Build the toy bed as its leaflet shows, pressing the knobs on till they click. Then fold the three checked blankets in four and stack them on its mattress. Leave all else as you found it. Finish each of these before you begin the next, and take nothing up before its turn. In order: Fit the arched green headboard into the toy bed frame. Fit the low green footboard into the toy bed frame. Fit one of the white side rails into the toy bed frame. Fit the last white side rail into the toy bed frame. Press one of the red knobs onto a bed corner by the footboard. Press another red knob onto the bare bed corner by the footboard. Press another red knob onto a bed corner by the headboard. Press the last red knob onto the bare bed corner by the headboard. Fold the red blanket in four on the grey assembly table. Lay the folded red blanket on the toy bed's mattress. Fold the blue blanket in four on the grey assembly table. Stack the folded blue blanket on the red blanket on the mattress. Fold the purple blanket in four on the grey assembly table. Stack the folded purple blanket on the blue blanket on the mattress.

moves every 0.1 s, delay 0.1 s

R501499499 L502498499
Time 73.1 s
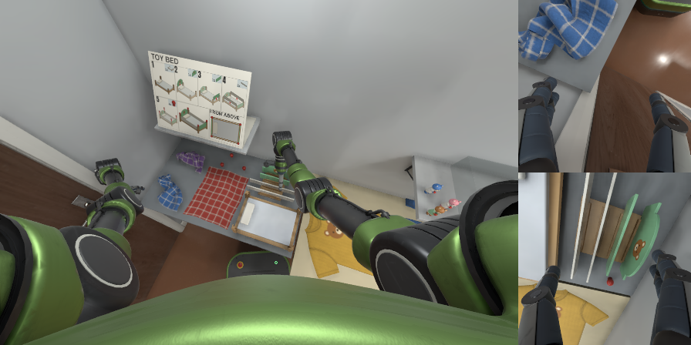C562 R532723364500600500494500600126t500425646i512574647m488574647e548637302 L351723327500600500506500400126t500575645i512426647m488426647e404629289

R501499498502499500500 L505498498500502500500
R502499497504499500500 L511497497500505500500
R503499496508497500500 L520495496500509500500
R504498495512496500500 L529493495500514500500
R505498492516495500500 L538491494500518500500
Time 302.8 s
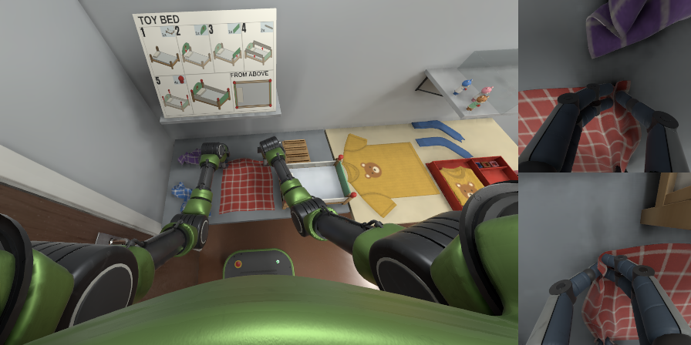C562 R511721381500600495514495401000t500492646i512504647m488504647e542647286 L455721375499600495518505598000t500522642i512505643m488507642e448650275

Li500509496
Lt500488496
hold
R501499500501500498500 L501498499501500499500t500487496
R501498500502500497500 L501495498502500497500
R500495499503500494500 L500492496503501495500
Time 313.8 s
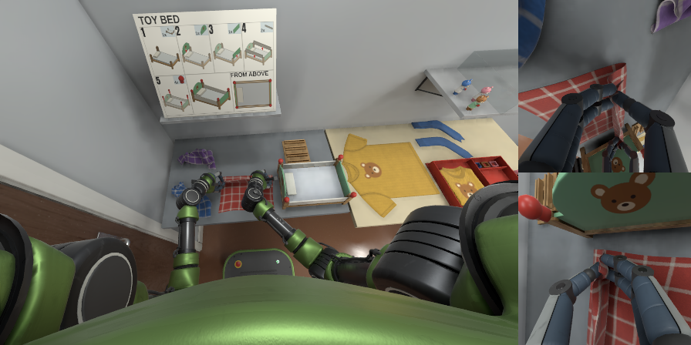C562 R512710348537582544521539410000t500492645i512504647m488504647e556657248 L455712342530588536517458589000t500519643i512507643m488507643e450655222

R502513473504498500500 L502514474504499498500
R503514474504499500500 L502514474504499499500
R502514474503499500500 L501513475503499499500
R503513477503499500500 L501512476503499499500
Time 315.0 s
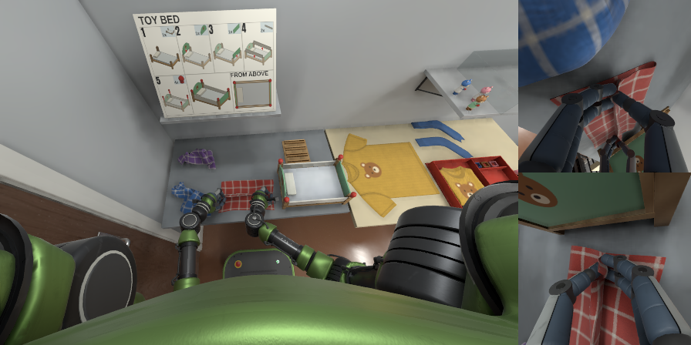C562 R513718332535578551524546414000t500492645i512504647m488504647e565657242 L456721327531585543514451586000t500519643i512507643m488507643e453651208

hold
R501500499499500500500t500521488i500481490m500483491 L500499499499500500500
R501499499498500500500t500513493i500490494m500491495 L500499499498500501500t500491498i500499499m500499499
R501499499496502500500t500496498i500507498m500508498 L500498500496501502500t500499501i500482503m500482503
R500499498493503500500t500484500i500519499m500519499 L501497500493502503500t500505503i500472504m500473504
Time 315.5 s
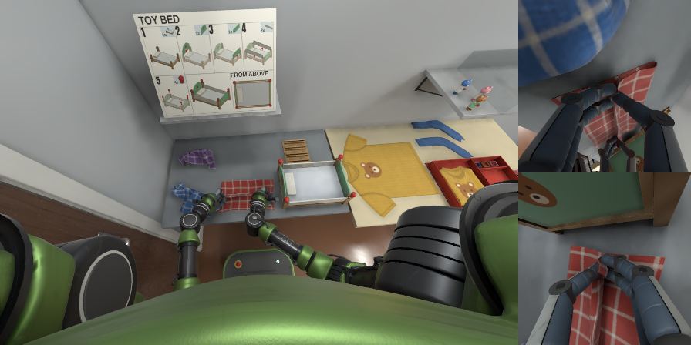C562 R513718332535579550524544414000t500492645i512504647m488504647e565657241 L456721326531585542514452587000t500518643i512506643m488506643e453651208

R500498498489505500500t500482501i500520500m500521500 L501496500490503504500t500508503i500470503m500470503
R499498498486506500500 L501496499486503505500m500480502
R499497497484507500500t500494500i500507500m500507500 L500496498483503506500i500482502m500491500
R500497496482508499500i500502500m500503501 L500496498481503507500t500501500i500484502
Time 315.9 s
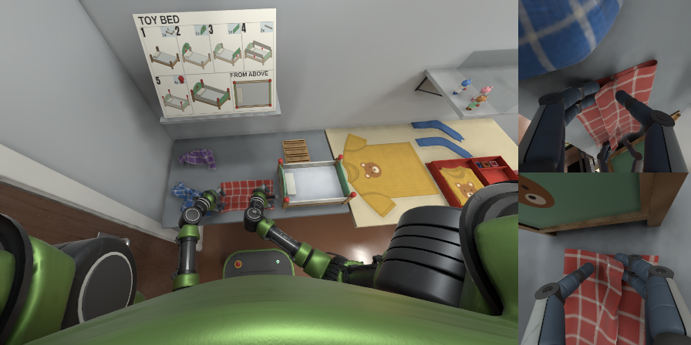C562 R513718331538584540519535408030t500475646i512523647m488523646e563657243 L457720326528590532519462591027t500525646i512483644m488478647e452652210

R500497496482509499500 L499495498481503507500i500485503m500499500
R500497497482509499500m500500501 L499495499481503507500i500488502
R500498497484508500500m500499500 L499495499483503506500
R500498497486507500500 L500496499486502506500i500498501
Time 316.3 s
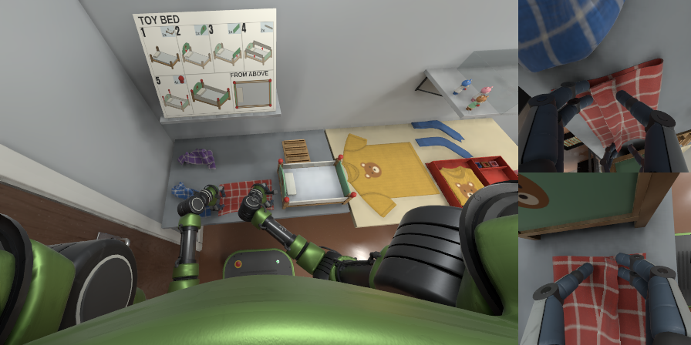C562 R514718330541589520511517402032t500475645i512524647m488525647e558657246 L456719325522597512524482595035t500525646i512469647m488476646e450654216

R500498498489505500500 L500496499489502504500i500506500
R501499498492503500500 L500497499492501503500i500508500
R500499498495502500500 L500498499495501502500i500507499
hold
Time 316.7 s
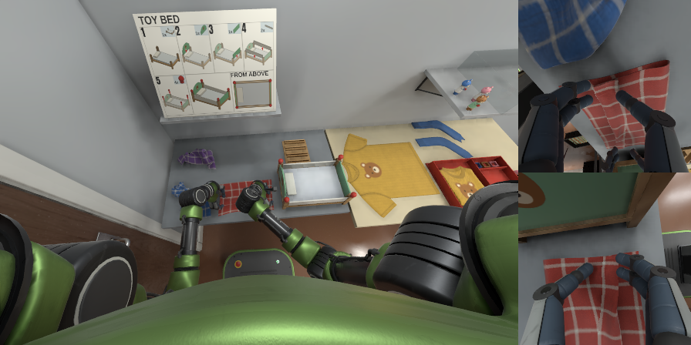C562 R514717329542591507506505400032t500475645i512524647m488524647e554657249 L456718325518598500527495596033t500525646i512473647m488476646e448655222

hold
Li500501500
Li500501500
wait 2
R500499500498501500500 L500499500498500501500
R500499500496502500500 L501498501496501502500
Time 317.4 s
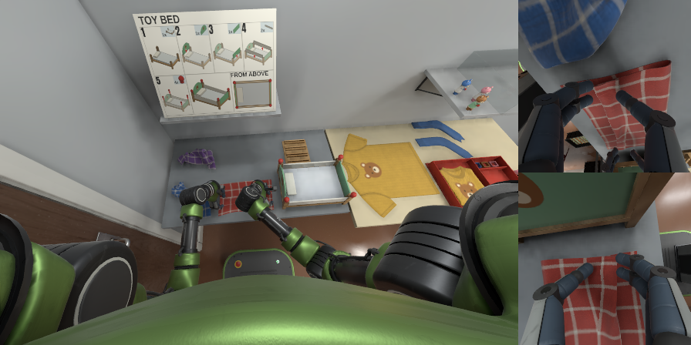C562 R514717329542591505505503400032t500475645i512524647m488524647e554657250 L456718325518598499527497596032t500525646i512476646m488476646e448656223

R499498500493503500500 L501498503494501503500
R499498500491504500500 L501498505491502504500
R498497500489505500500 L501497506489502505500
R498497500487506500500 L500496507487502506500
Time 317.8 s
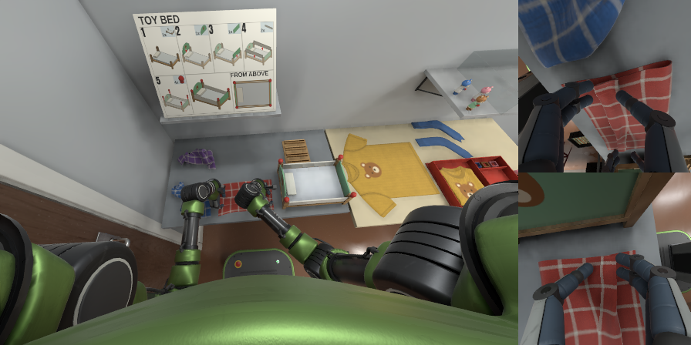C562 R513717329542591499502498400032t500475645i512524647m488524647e552657252 L456717326515599493528502596032t500525646i512476646m488476646e447656227

R497497501486507500500 L501496507486502506500
R497498500486506499500 L501497507486502506500
R498501499490505500500 L501500504
R499503497494503500500 L501503502493501503500
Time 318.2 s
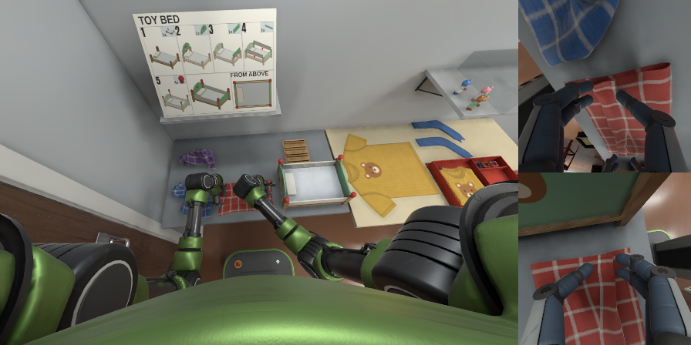C562 R513717329542589483496484401032t500475645i512524647m488524647e547656258 L456717328509597479530518594032t500525646i512476646m488476647e447657236

R500505496 L500505499
R501504497 L500504498
R501503497 L500503497
R501501497 L500501497
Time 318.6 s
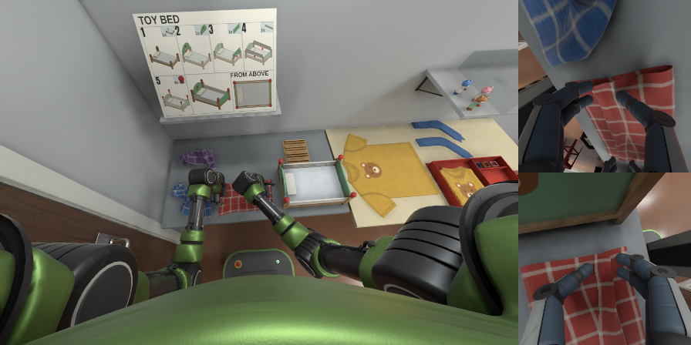C562 R512718328542588477493478403032t500475645i512524647m488524647e546656259 L456718328506596473530524592032t500525646i512476646m488476647e447657240

R501501495 L501501495
R500500494 L501500493
R501500492 L501499491
R501499491 L501499490
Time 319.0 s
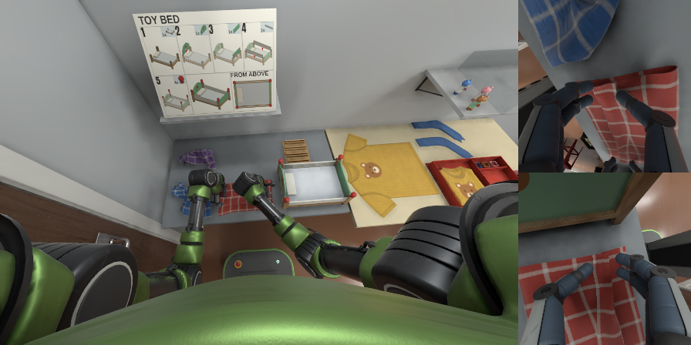C562 R512718327541588477493478403032t500475645i512524647m488524647e546656259 L456718327506596473530524592032t500525646i512476646m488476647e447657239

R501499491 L501499489
R501499491 L501500489
R501500491 L501500489
R501500491 L501499490
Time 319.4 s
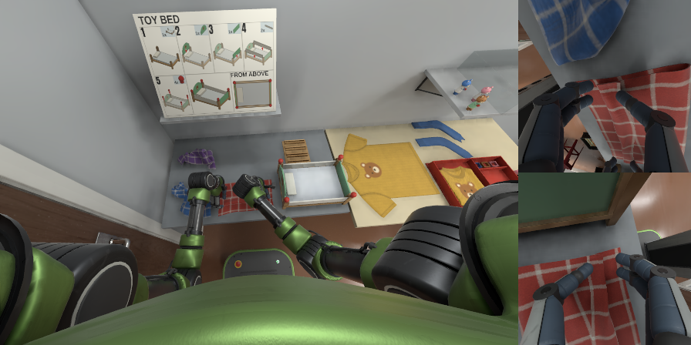C562 R513718324541588478493478403032t500475645i512524647m488524647e547656257 L456718324506596473530524592032t500525646i512476646m488476647e447657236

R501500491 L501499489
R501499491 L500499490
R501499491 L500500490
R501499492 L500500492
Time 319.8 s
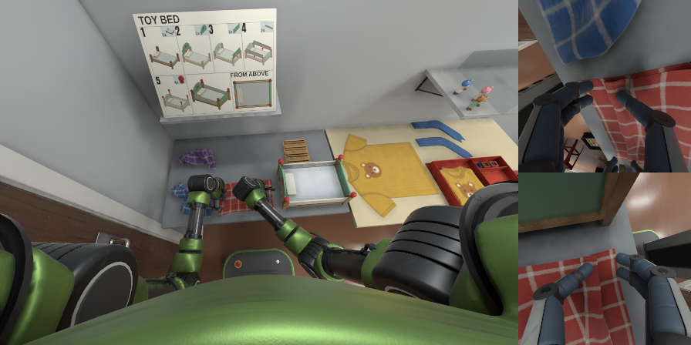C562 R513718322541588477493478403032t500475645i512524647m488524647e548656256 L457718321506596473530524592032t500525646i512476646m488476647e447657233

R500500494 L501500493
R500500496 L501499494
hold
hold
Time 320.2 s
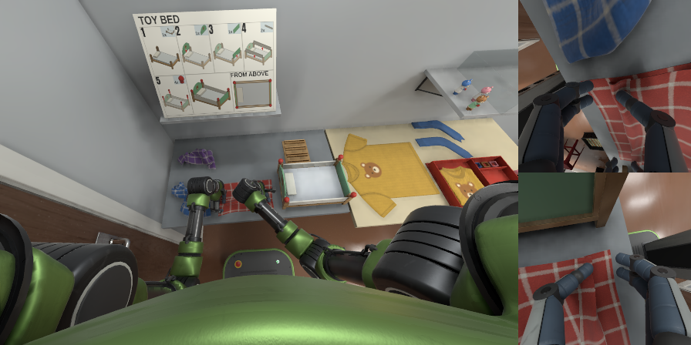C562 R513718320542588477493478403032t500475645i512524647m488524647e549657255 L457718319506596473530524592032t500525646i512476646m488476647e446657231

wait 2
R500498500 L500498500
R500496501 L500497502
R500494503 L500495504
R500494506 L500494507
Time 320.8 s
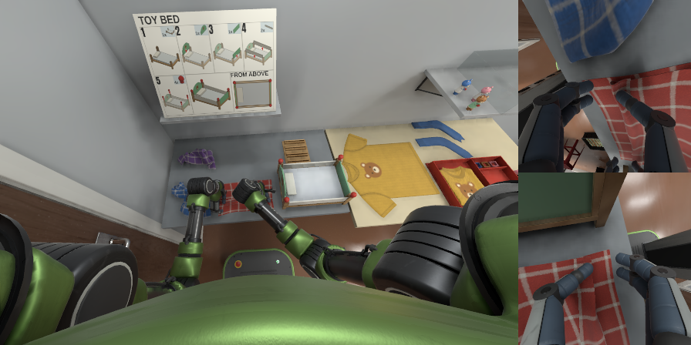C562 R513718320542588477493478403032t500475645i512524647m488524647e549657255 L457718318506596473530524592032t500525646i512476646m488476647e447657231

R500495509 L500495509
R499497512 L500497512
R499499513 L500499513
R500500513 L500500514
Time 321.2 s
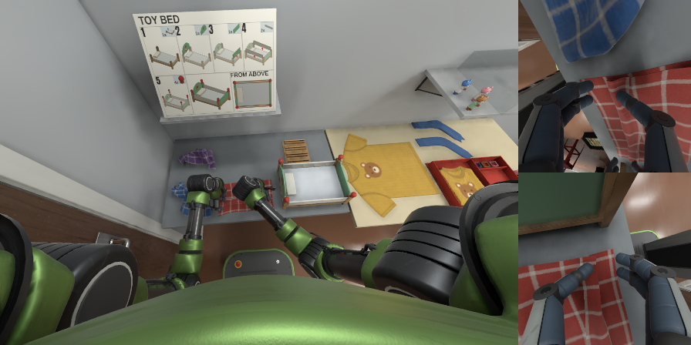C562 R513717323541588477493478403032t500475645i512524647m488524647e548656256 L457717321506596473530524592032t500525646i512476646m488476647e447657234

R500503510 L500502511
R500505507 L500505506
R500506503 L500506503
R500505500 L500506500
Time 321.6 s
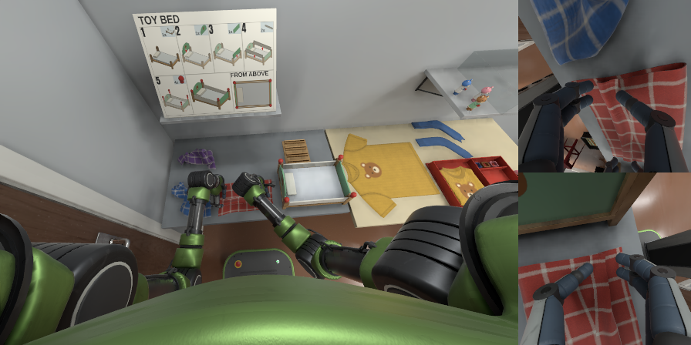C562 R512717326541588477493478403032t500475645i512524647m488524647e546656258 L456717325506596473530524592032t500525646i512476646m488476647e447657237

R500503498
L500501497
R501501496 L501500495
R501500494 L501500493
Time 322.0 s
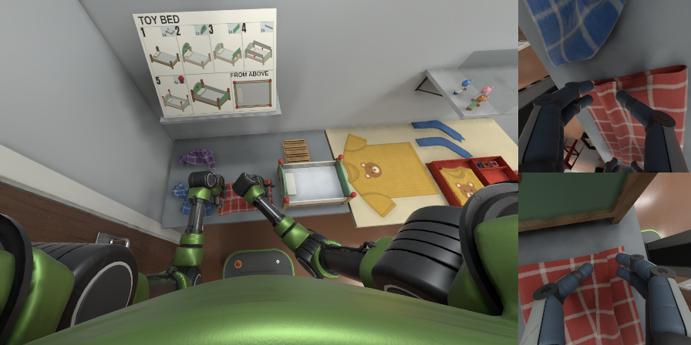C562 R512719326542588477493478403032t500475645i512524647m488524647e546656259 L456719325506596473530524592032t500525646i512476646m488476647e447657238

R501500493 L501500492
R501499492 L501499491
R501499492 L501499491
R501499491 L500499490
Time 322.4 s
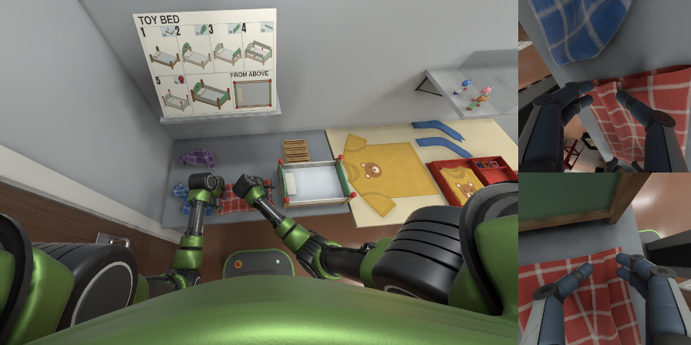C562 R512719325542588477493478403032t500475645i512524647m488524647e547656258 L456719323506596473530524592032t500525646i512476646m488476647e447657235

R501500491 L500500490
R501500491 L500500490
R501500491 L501500491
R501499491 L501499491
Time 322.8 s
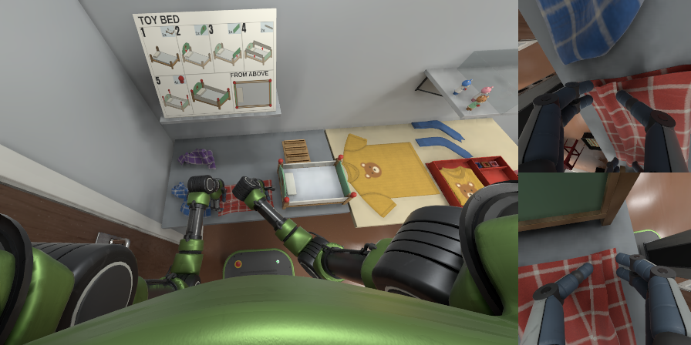C562 R513719322541588478493478403032t500475645i512524647m488524647e548656256 L456719320506596473530524592032t500525646i512476646m488476647e447657233

R501499492 L501499491
R501499493 L501499492
R500500495 L501500493
R500500496 L500500495
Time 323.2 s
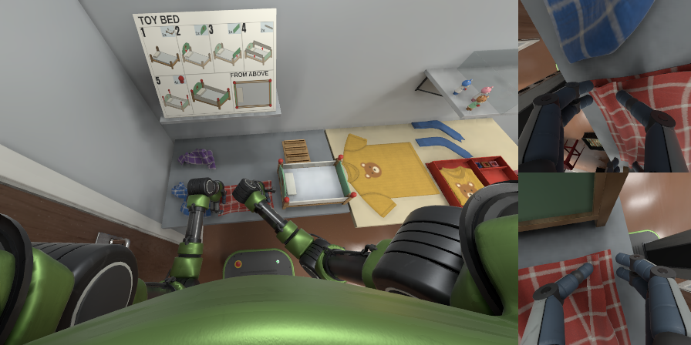C562 R513719320542588478493478403032t500475645i512524647m488524647e549657255 L457719318506596473530524592032t500525646i512476646m488476647e447657230

hold
hold
hold
hold
R501499499 L501499499
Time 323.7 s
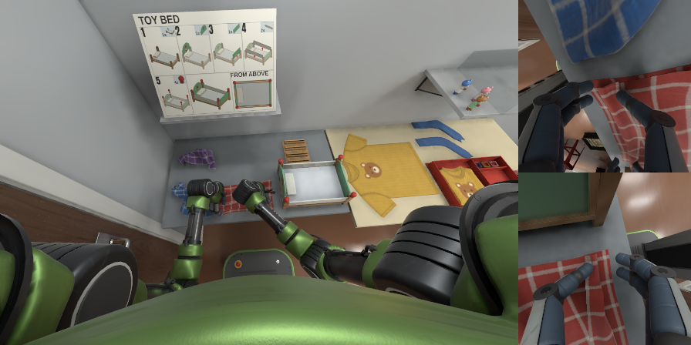C562 R513719319542588477493478403032t500475645i512524647m488524647e550657254 L457719317506596473530524592032t500525646i512476646m488476647e446657229

R501495499e500496500 L501495499e500496500
R501488499e499489501 L501488499e500489500
R500479499e499480501 L500479499e500480500
R500471499e499474501 L500471499e500474500
R500465499e500471500 L500465499e500471500
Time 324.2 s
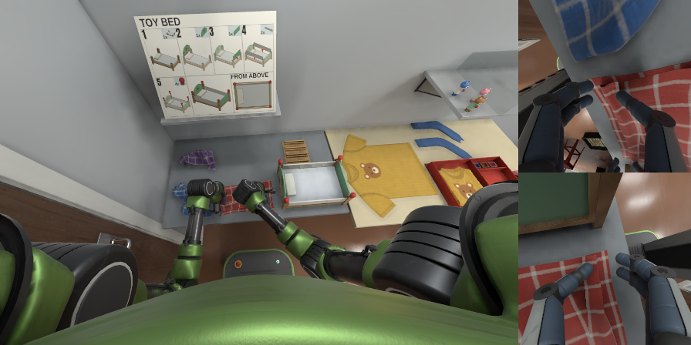C562 R510717320541588477491478403032t500475645i512524647m488524647e546655254 L454717318506596473531524592032t500525646i512476646m488476647e442655231

R500466499e500470500 L500466499e500470500
R501467499e500470500 L501467499e500470500
R501469499e499470501 L501468499e500470500
R501469499e499470501 L501469499e500470500
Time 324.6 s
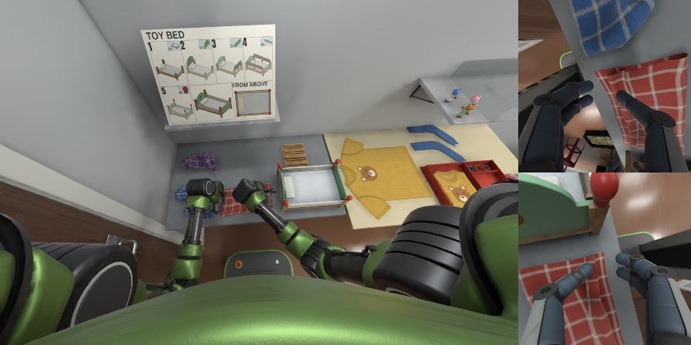C561 R511713324541588477491478403032t500475645i512524647m488524647e547653258 L455714323506596473532524592032t500525646i512476646m488476647e443653235

R500469499e499470501 L500469499e500470500
R500470499e499470501 L500470499e500470501
R500473499e499470501 L500473499e500470501
R501479499e499472501 L500479499e500472501
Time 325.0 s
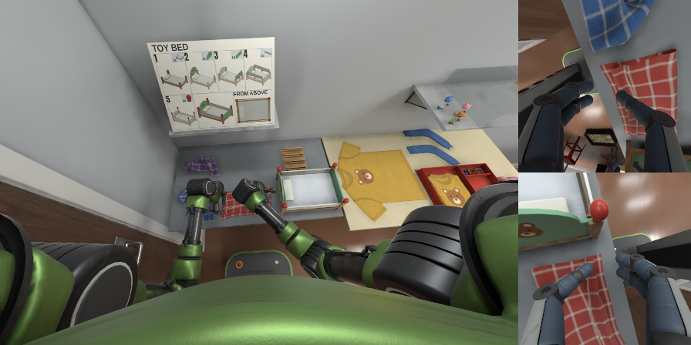C562 R513716322541588477491478403032t500475645i512524647m488524647e548655257 L456716321506596473531524592032t500525646i512476646m488476647e445655233

hold
hold
R500498500500500500500
L501498500
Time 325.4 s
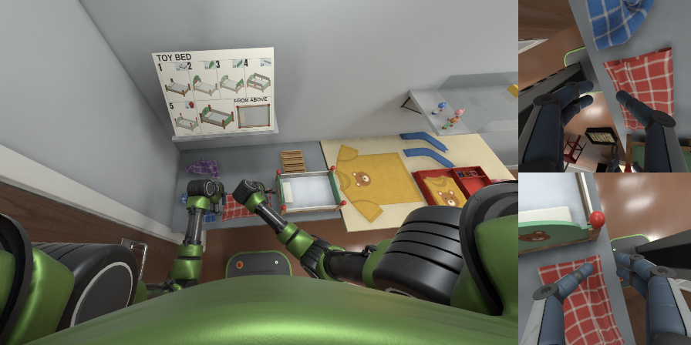C561 R515716319541588477492478403032t500475645i512524647m488524647e551654254 L459716317506596473531524592032t500525646i512476646m488476647e448653230

hold
hold
hold
R500501503501499501500t500495500i500505500m500505500 L501502502501500500500t500505500i500495500m500495500
R499505509t500486500i500514500m500514500 L501506507502499499500t500513500i500487500m500486500
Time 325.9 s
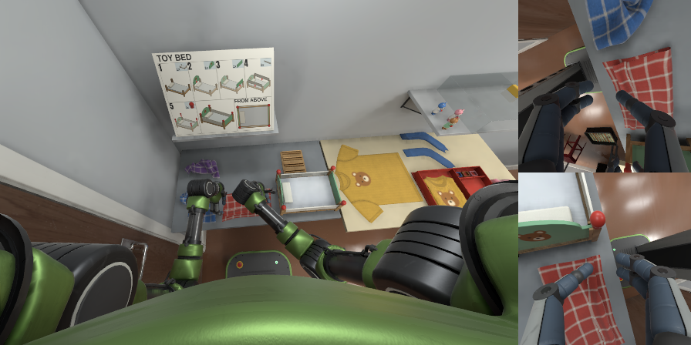C561 R515716319541588477492478403032t500475645i512524647m488524647e551654254 L459716317506596473531524592032t500525646i512476646m488476647e448654230

R499510517502498503500t500482500i500518500m500518500 L502511513504498499500t500518500i500482500m500482500
R498514525503497504500 L503515519505497499500
R497518532504496506500t500492500 L504518524507496499500
R496520536505495506500 L505521527507495498500
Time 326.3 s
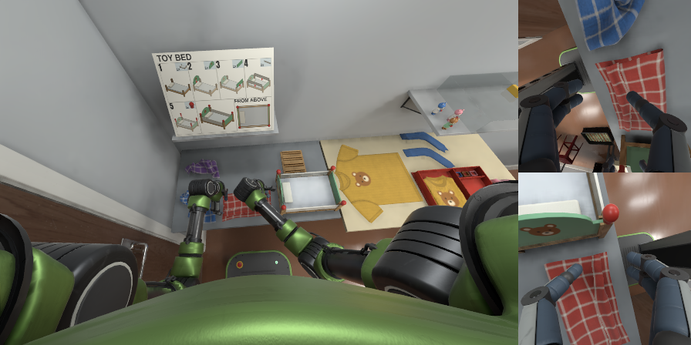C561 R514719325539590480495480402065t500458645i512540647m488541647e550653256 L460720322507597476529521593065t500542646i512460647m488460647e448654232

R496522538506495507500 L505523528508495498500
R496522539506495507500 L505524529508495498500
R496523539506496507500 L505524529508495498500
R496523539506496507500 L504524529508495498500
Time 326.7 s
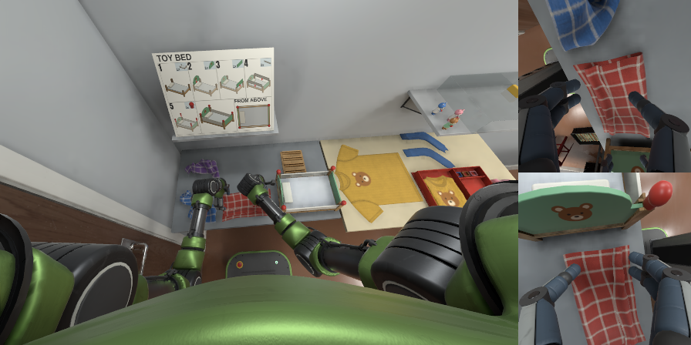C561 R513726336534593486501485401069t500456645i512542647m488542647e547653260 L461727330511598484525513596069t500544646i512458647m488458647e448654236

R496525538505496507500 L504526527508495499500
R497527535505496506500 L503528523507496499500
R497528526504497505500 L503528517
R499528517 L501527511
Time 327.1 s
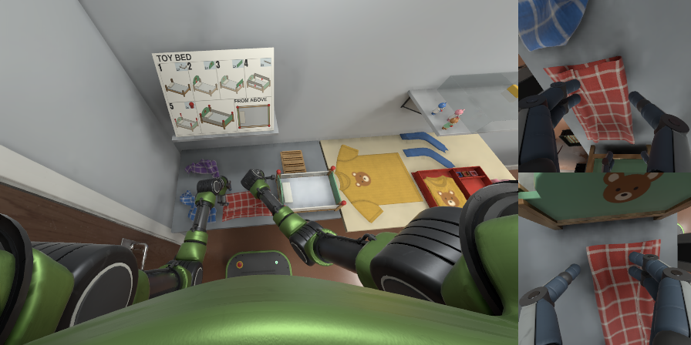C561 R512734348528596492506490401069t500456645i512542647m488542647e544651267 L462735339513599492520505598069t500544646i512458647m488458647e448654242

R500525508 L501522506
R500520504 L500518502501499500500
R500513501
hold
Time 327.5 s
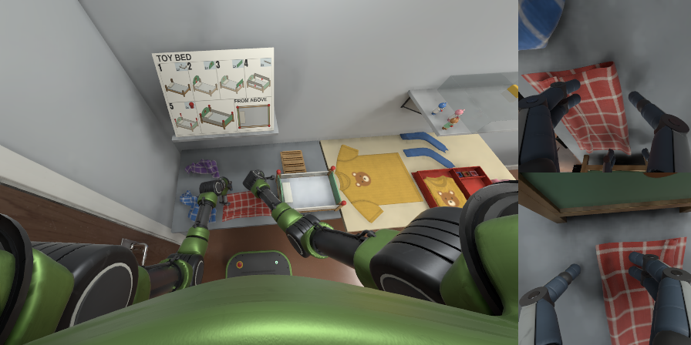C562 R511742351527596494507492401069t500456645i512542647m488542647e541649272 L463742341513599494519504598069t500544646i512458647m488458647e449654247

hold
hold
hold
R501500499 L501501499
R501502499 L501502499
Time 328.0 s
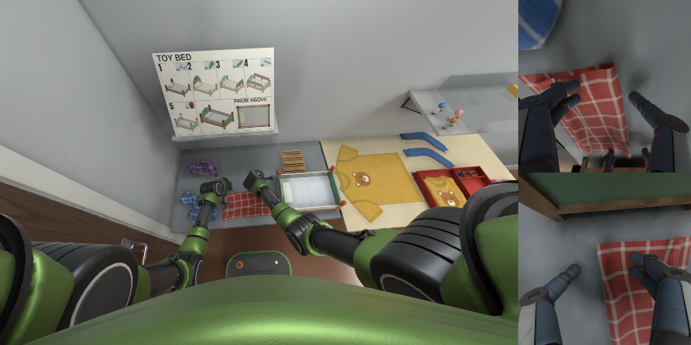C561 R511743352527596494507492401069t500456645i512542647m488542647e540648274 L462743341513599494519503598069t500544646i512458647m488458647e449654247

R501503499501500500500 L501503499
R501504499 L501504499
R501503499501499500500
R501503499501499500500 L500503499
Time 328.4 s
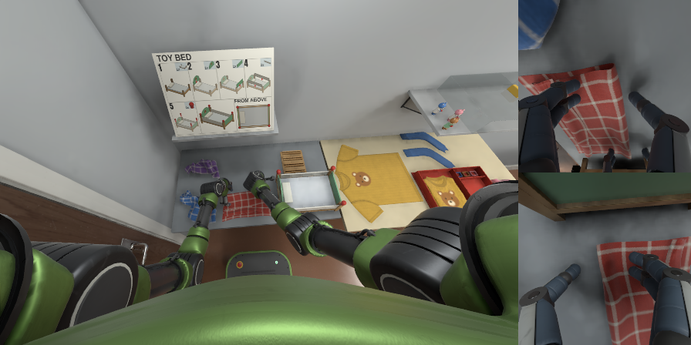C561 R511744352526596495507493401069t500456645i512542647m488542647e540648274 L463744341513599494519503598069t500544646i512458647m488458647e449654248

hold
hold
hold
hold
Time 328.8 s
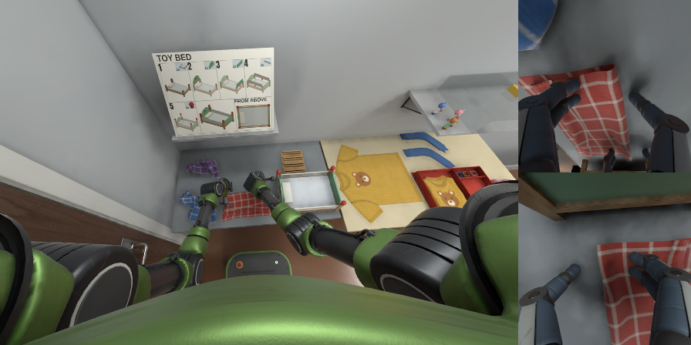C561 R512745352527596496508493401069t500456645i512542647m488542647e540648274 L463745341513599494519503598069t500544646i512458646m488458647e449654248

hold
hold
R500501499 L501500499
hold
Rt500500501 Li500499500
L500500500
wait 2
Rt500499500
hold
L500500499
R501501497 L500500498
R501501496 L501500497
R501501493t500499500 L501500495
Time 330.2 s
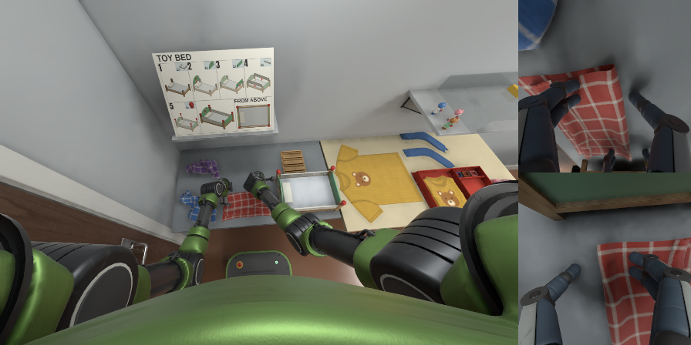C561 R511745352526596496508494400069t500456646i512542647m488542647e540648274 L463745341513599494519503598069t500544646i512457646m488458647e449654249

R501501491 L501500494
R501501488 L501500492i500499501
R502501487 L501500491
R502501486t500503500 L501500491
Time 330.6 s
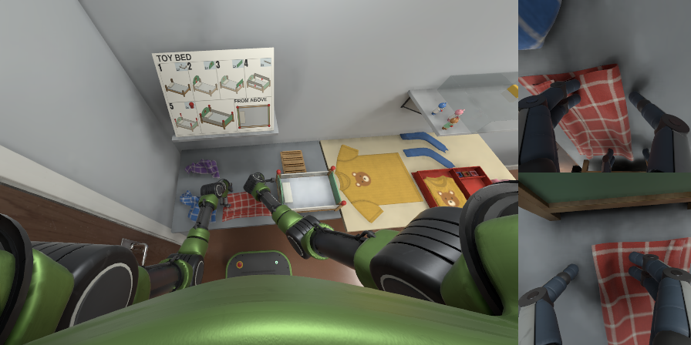C561 R511745350526596496508494400072t500453646i512542647m488542647e541649272 L463745340513599494519503598069t500544646i512458647m488458647e449654247

R503501486t500504500 L501500491
R502501486 L501501491i500497500
R502501486t500505500 L502501491i500496500
R502501486 L502501491
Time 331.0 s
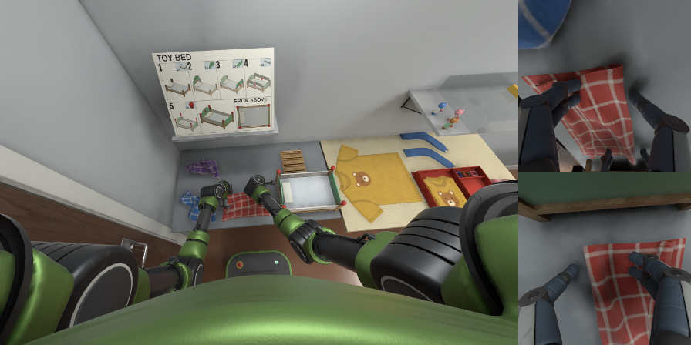C561 R512745346526596496508494400071t500454645i512542647m488542647e543650268 L463745338513599494519504598068t500544646i512459647m488458647e449654245

R502501486 L502501491
R502501486t500504500 L501500490i500496500
R502501486 L501500490i500496500
R502501487 L501501491
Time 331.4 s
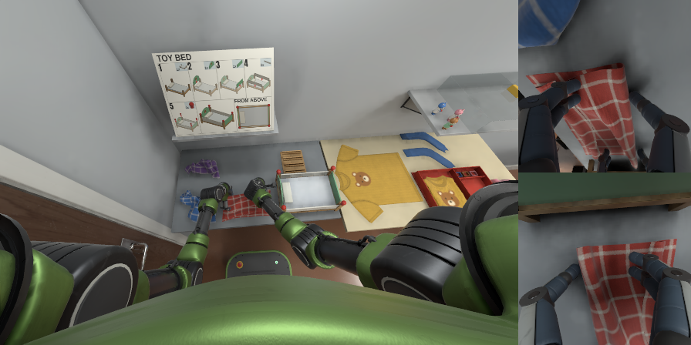C561 R512745343526596496508494400069t500456645i512542647m488542647e545651265 L463745335513599494519503598069t500544646i512458647m488458647e448654242

R502501488 L501501493t500499500i500496500
R502501490 L501501494
L501500495
R501501495
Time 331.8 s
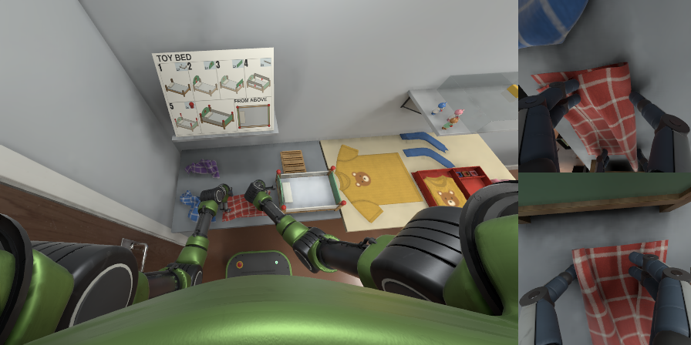C561 R513745340526596496508494400068t500457645i512542647m488542647e546652263 L463745333513599494519503598070t500544646i512456646m488458647e448654241

Li500498501
hold
Li500499501
Rt500502501 Li500499500
hold
Rt500506500i500496500m500496500 Lt500496500i500503500m500504500
R501501499t500505500i500495500m500495500 L500501500t500495500i500505500m500505500
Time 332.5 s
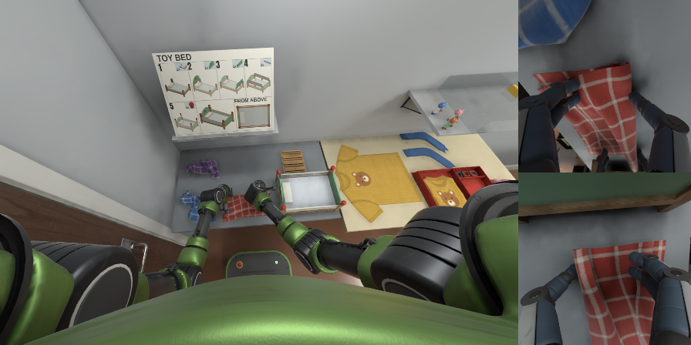C561 R513745339526596496508494400069t500456646i512542647m488542647e547652262 L463745333513599494519504598069t500544646i512457647m488458647e448654240

R501501501i500495500 L500500502
R501500502t500505500i500495500m500495500 L499500503t500495500i500505500m500505500
R501500503t500505500i500495500m500495500 L499500504t500495500i500505500m500505500
R501500503t500505500i500495500m500495500 L498500504t500495500i500505500m500505500
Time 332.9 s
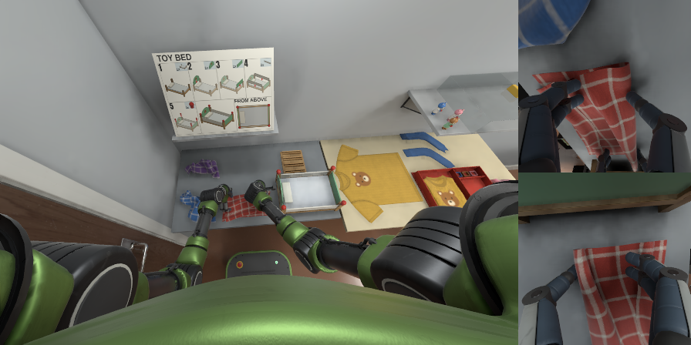C561 R513745340526596496508494400060t500460646i512537647m488537647e546652263 L463745333513599494519504598061t500539646i512459647m488463647e448654240

R500500503t500505500i500495500m500495500 L498500504t500495500i500505500m500505500
R500500503t500505500i500495500m500495500 L498500504t500495500i500505500m500505500
R500500504t500505500i500495500m500495500 L498500504t500495500i500505500m500505500
R500500504t500505500i500495500m500494500 L498500504t500495500i500505500m500505500
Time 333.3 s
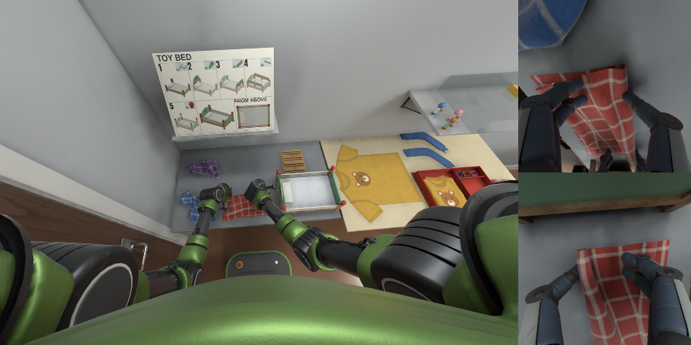C561 R512745341526596496508493401050t500464646i512531647m488531647e546652264 L463745335513599494519504598052t500534646i512461647m488469647e448654242

R500500504t500505500i500495500m500494500 L498500505t500495500i500505500m500505500
R500500504t500505500i500495500m500494500 L498500505t500495500i500505500m500505500
R500500504t500505500i500495500m500494500 L498500505t500495500i500505500m500505500
R500500504t500505500i500495500m500494500 L499500504t500495500i500505500m500505500
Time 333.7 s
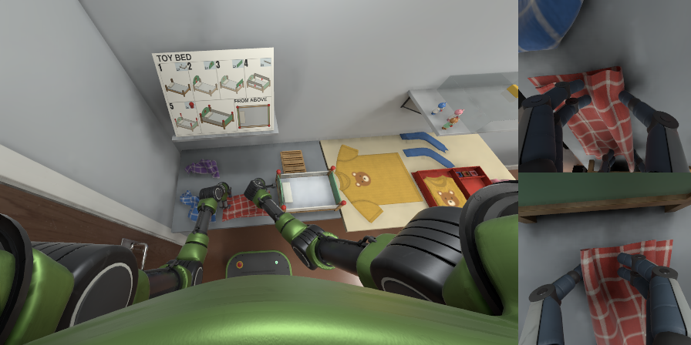C561 R512745342526596496508493401039t500470646i512526647m488525647e545652265 L462745336513599494519504598042t500528646i512463647m488474647e448654243

R500500504t500505500i500495500m500494500 L499500504t500495500i500505500m500505500
R500500504t500505500i500495500m500494500 L499500505t500495500i500505500m500505500
R500500504t500506500i500495500m500494500 L498500505t500495500i500505500m500505500
R500501504t500506500i500495500m500493499 L498500505t500495500i500505500m500505500
